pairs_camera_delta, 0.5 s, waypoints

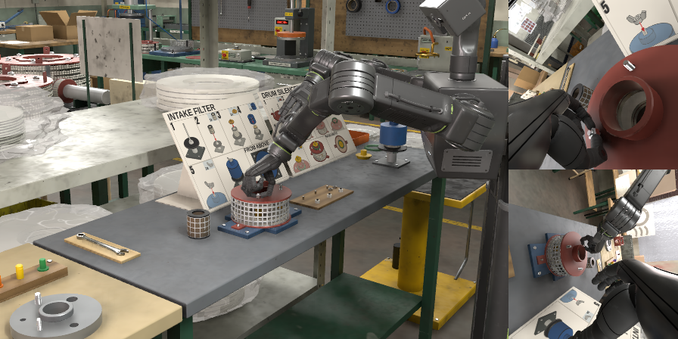R 106 -139 1850, -53 76 37, -27 27 -93, 72, tips 13 -3 104, 18 82 105, 4 81 105, -11 82 102, -23 82 89. L 10 75 1643, 1 100 9, 100 -2 5, 2, tips 15 -29 91, 15 -50 91, 6 -36 58, -8 -34 52, -18 -33 47. Base. Camera 614, 1 -96 -28

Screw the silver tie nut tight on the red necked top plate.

R: position x=+0 y=+0 z=-1 rotation rx=+0.1 ry=+0.0 rz=-0.2 grip=-1 thumb thumb_x=+0 thumb_y=-1 thumb_z=+0 index index_x=+0 index_y=+0 index_z=-1 middle middle_x=+0 middle_y=+1 middle_z=+0 ring ring_x=+0 ring_y=-1 ring_z=+0 little little_x=+0 little_y=+0 little_z=+0 | L: position x=-2 y=-1 z=-2 rotation rx=-0.1 ry=+27.6 rz=+8.4 grip=-1 thumb thumb_x=+1 thumb_y=+0 thumb_z=+0 index index_x=+0 index_y=+0 index_z=+1 middle middle_x=+0 middle_y=+0 middle_z=-1 ring ring_x=+0 ring_y=+0 ring_z=+0 little little_x=+0 little_y=+0 little_z=-1 | base forward=+0 left=+0 turn_left=+0.0
